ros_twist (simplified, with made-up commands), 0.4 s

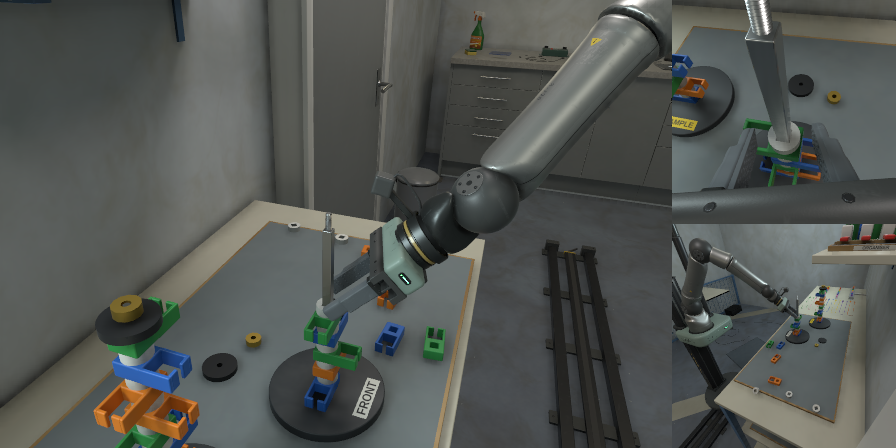R 654 240 188, 73 20 -66, 26 -97 -1, 48. Base. Camera 496 734 566, 27 -84 -46, -95 -32 2

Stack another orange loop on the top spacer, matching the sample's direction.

twist: {linear: {x: -0.037, y: -0.142, z: 0.007}, angular: {x: -0.03, y: 0.05, z: -0.06}}
gripper: {position: 0.048}
cmd_vel: {linear: {x: 0.000, y: 0.000}, angular: {z: 0.000}}
